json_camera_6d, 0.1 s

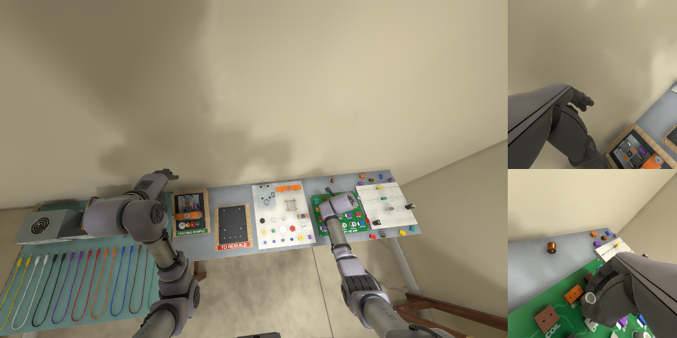R 456 176 910, -1 44 90, 90 -39 20, 13, tips 15 32 124, 22 62 125, 5 59 125, -11 40 63, -27 38 56. L -290 81 579, -7 38 92, -5 92 -38, 96, tips 15 12 123, 26 -105 124, 5 -106 125, -16 -106 122, -40 -102 103. Base. Head -6 64. Camera 930, 0 -43 -90
{"right": {"position": [0.456, 0.176, 0.910], "rotation": [-0.440, -0.809, 0.390, 0.898, -0.394, 0.197], "gripper": 0.013, "thumb": [0.015, 0.032, 0.124], "index": [0.022, 0.062, 0.125], "middle": [0.005, 0.059, 0.125], "ring": [-0.011, 0.040, 0.063], "little": [-0.027, 0.038, 0.056]}, "left": {"position": [-0.290, 0.081, 0.579], "rotation": [0.996, 0.076, 0.042, -0.055, 0.922, -0.383], "gripper": 0.096, "thumb": [0.015, 0.012, 0.123], "index": [0.026, -0.105, 0.124], "middle": [0.005, -0.106, 0.125], "ring": [-0.016, -0.106, 0.122], "little": [-0.040, -0.102, 0.103]}, "base": [0.000, 0.000, 0.000], "head": [-0.099, 1.122]}

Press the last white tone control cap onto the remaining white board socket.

{"right": {"position": [0.456, 0.170, 0.896], "rotation": [-0.432, -0.812, 0.392, 0.902, -0.387, 0.194], "gripper": 0.000, "thumb": [0.016, 0.042, 0.122], "index": [0.022, 0.056, 0.124], "middle": [0.005, 0.053, 0.123], "ring": [-0.011, 0.040, 0.061], "little": [-0.027, 0.038, 0.055]}, "left": {"position": [-0.290, 0.081, 0.579], "rotation": [0.996, 0.076, 0.042, -0.055, 0.922, -0.383], "gripper": 0.096, "thumb": [0.015, 0.012, 0.123], "index": [0.026, -0.105, 0.124], "middle": [0.005, -0.106, 0.125], "ring": [-0.016, -0.106, 0.122], "little": [-0.040, -0.102, 0.103]}, "base": [0.000, 0.000, 0.000], "head": [-0.099, 1.122]}
